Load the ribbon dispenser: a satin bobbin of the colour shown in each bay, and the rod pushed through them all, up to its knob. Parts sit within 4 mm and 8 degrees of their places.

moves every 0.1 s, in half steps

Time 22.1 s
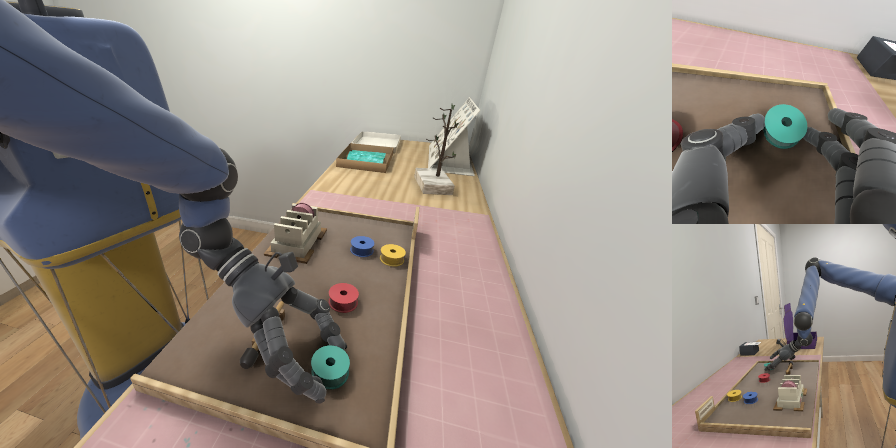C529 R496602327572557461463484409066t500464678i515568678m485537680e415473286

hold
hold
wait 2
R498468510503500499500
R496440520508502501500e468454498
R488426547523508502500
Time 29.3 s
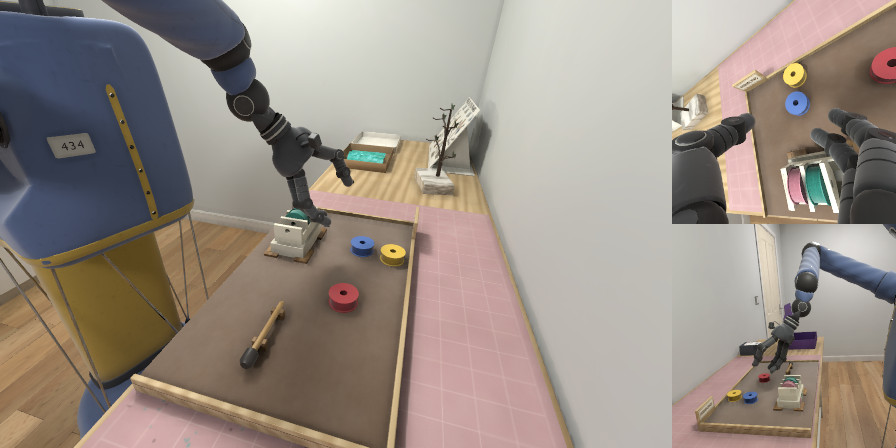C529 R502573409565576509454548425086t500450677i515568678m485549678e422456306

R560546494434476470500
R559546493433478474500e578508629
R562546494434482476500e584552608
R563550493436486481500e584576597
R563552493441488486500e573566604
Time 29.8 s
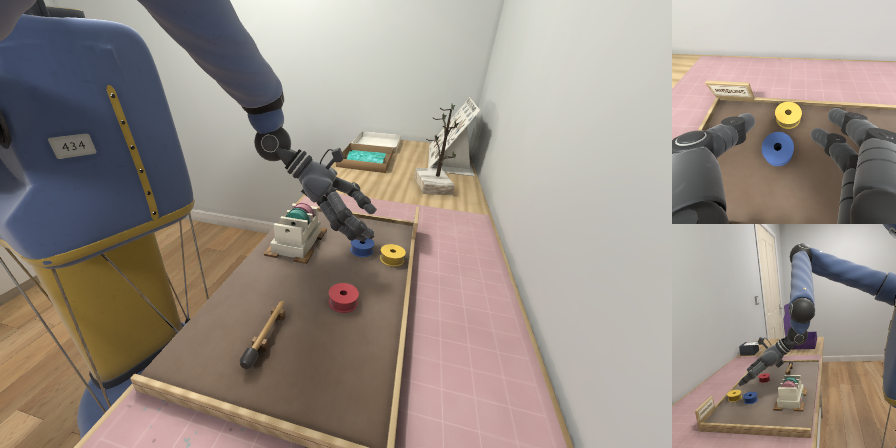C529 R520585405580558483479501402086t500450677i515568678m485549678e443463335

R560550494451492487500e556544604
R550540494469496492500
R536530495486500497500
R520518493
hold
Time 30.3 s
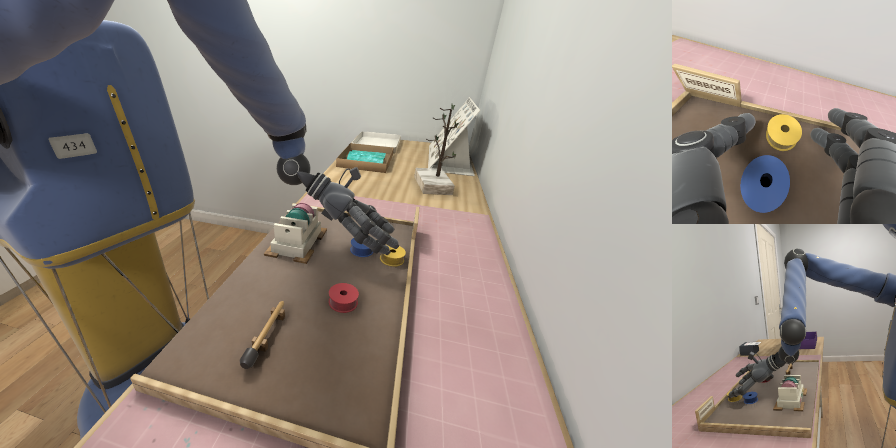C529 R531593403583550475481483403086t500450677i515568678m485549678e451471350

hold
hold
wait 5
R497498501
hold
R498498499
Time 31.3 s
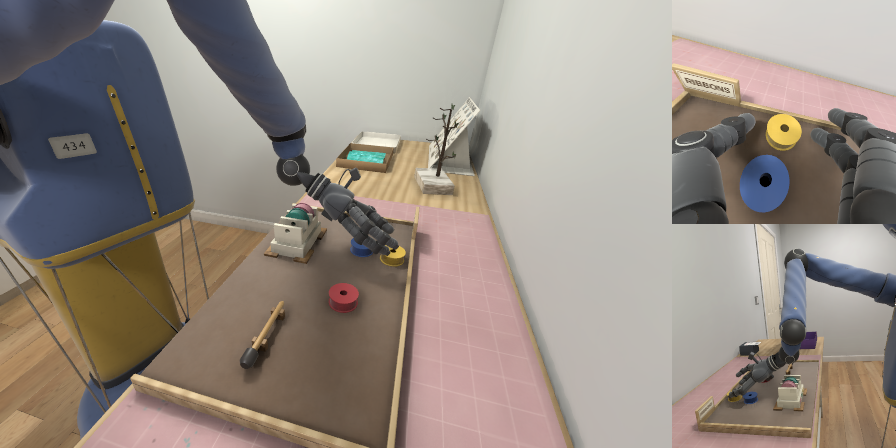C529 R530593403583550475481483403086t500450677i515568678m485549678e451471350

hold
hold
R504516495
R509534488
R510538491
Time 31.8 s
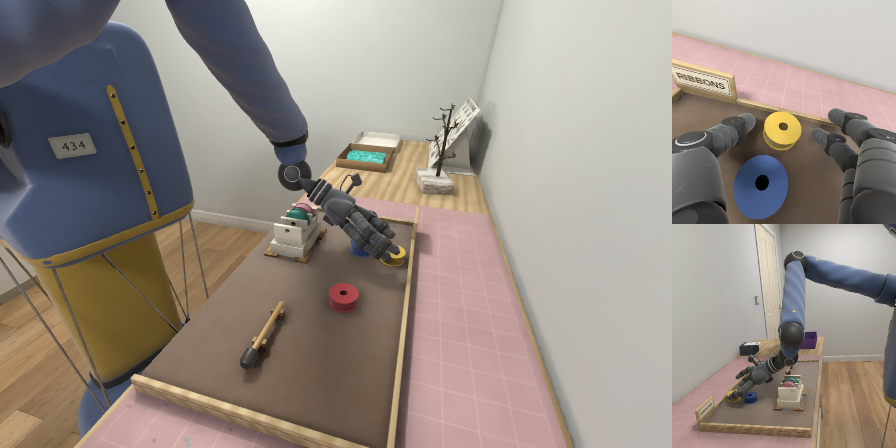C529 R532597402583550475481483403086t500450677i515568678m485549678e452474348

R509530495
R503516499
hold
hold
hold
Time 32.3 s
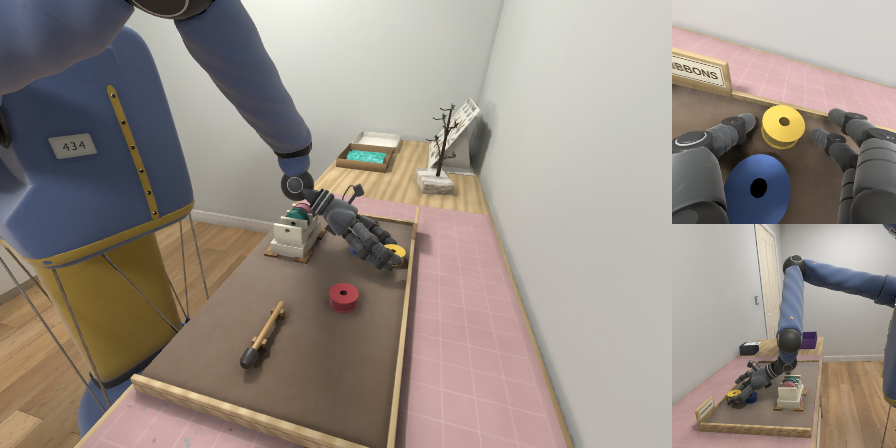C529 R533602401583550475481483403086t500450677i515568678m485549678e453478348

Rt500512500m500490500
Rt500516500m500486501
Rm500486500
R499498502m500486500
Rt500504500m500486499
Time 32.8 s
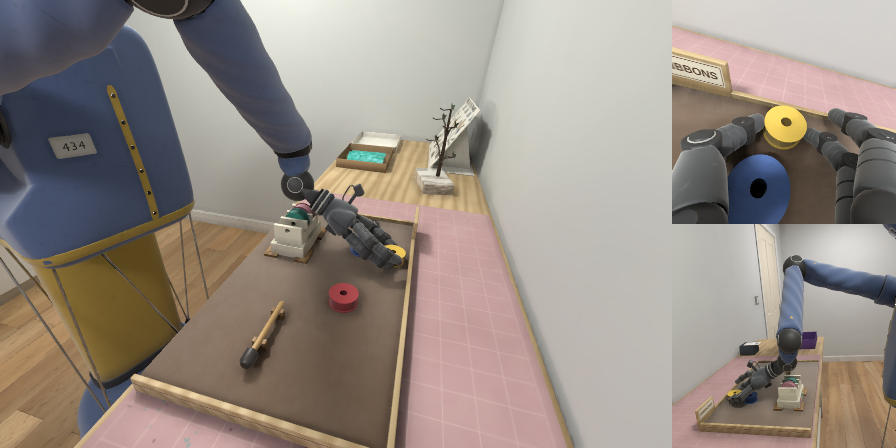C529 R533602401583550475481483403067t500463677i515568678m485537679e453478348

Rt500507498m500485498
Rt500510497
Rt500514496
Rt500516496
Rt500518495
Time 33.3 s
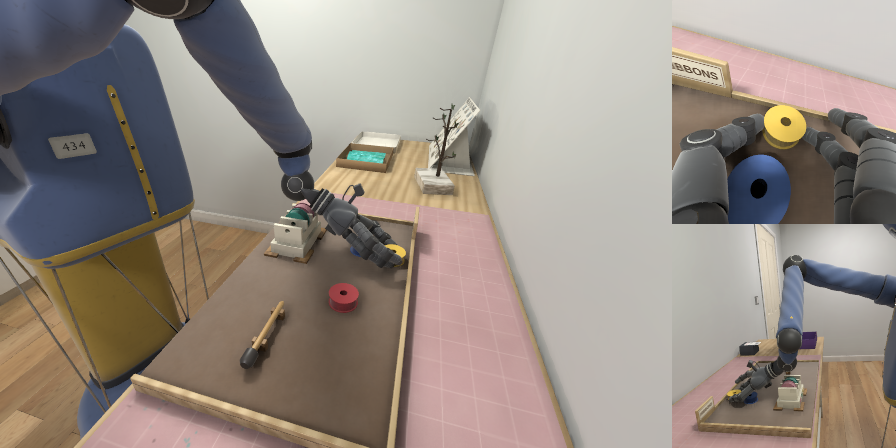C529 R533602401583550475481483403065t500464677i515568678m485536680e453478348

hold
hold
R494468500504500500500
R485438500510502502500
R463424501531510508500
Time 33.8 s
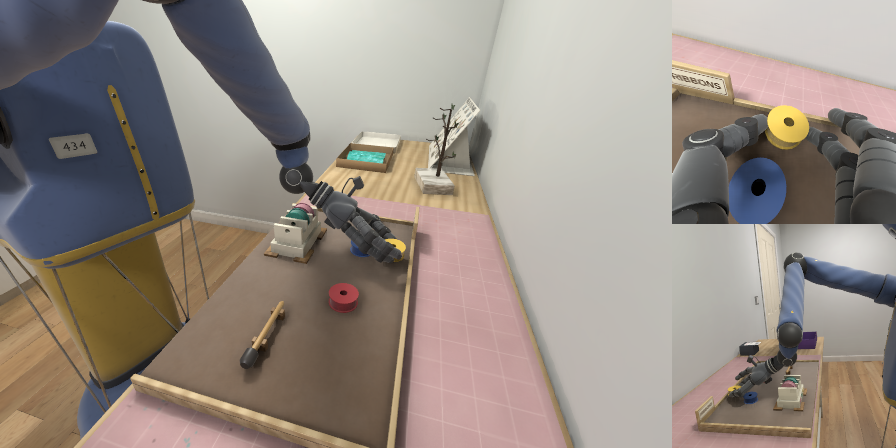C529 R532595401582552476480486403063t500468676i515568678m485539681e451473345

R442424501554520517500
R432436499565526521500e435478365
R429450500568530524500
R430460503566534530500
R432466503564536534500
